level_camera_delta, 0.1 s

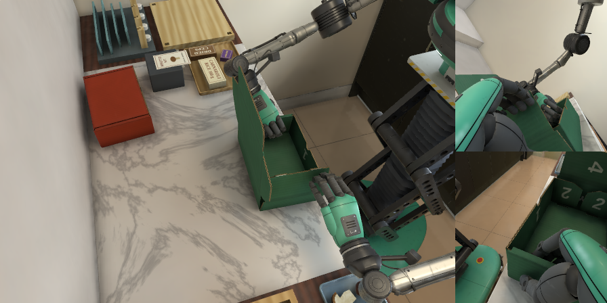R 155 748 684, 46 88 14, 29 1 -96, 3, tips 18 41 122, 20 60 124, 4 59 123, -12 60 120, -27 60 108. L 233 678 407, -20 57 80, 15 82 -55, 67, tips 15 -5 124, 21 -87 125, 4 -87 125, -12 -89 122, -27 -87 110. Base. Camera 779, 0 79 62, 100 0 0

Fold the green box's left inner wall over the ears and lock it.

R501505499501500500497t501524488i500486494m501495498r500500500l500500500 L493502526503500501501t500500500i500499501m500499500r500500500l499497499 B500500500
